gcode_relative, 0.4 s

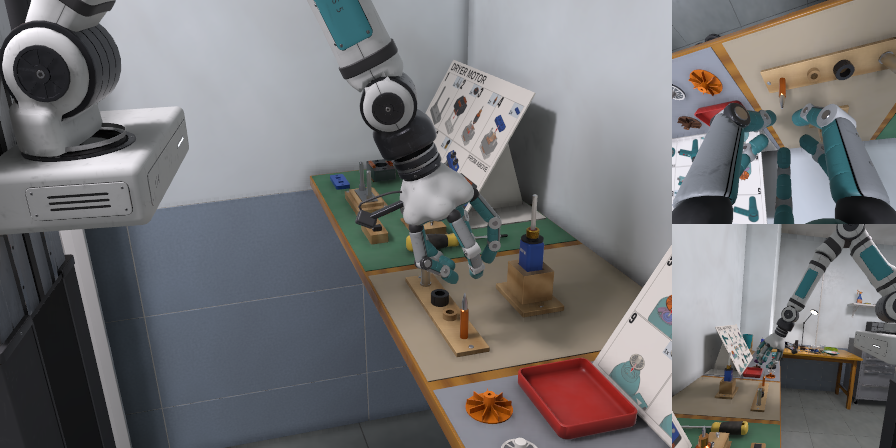R 570 -49 129, 40 -4 -92, 79 52 32, 42, tips 0 -29 147, 28 -9 146, 17 23 146, -17 24 147, -27 -9 147. Base. Camera 371 -875 550, 2 92 -39, 100 -5 -6

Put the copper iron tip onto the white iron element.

G91 G1 X-2.9 Y-2.6 Z-16.8 A-0.1 B-1.1 C-0.6 S42.0
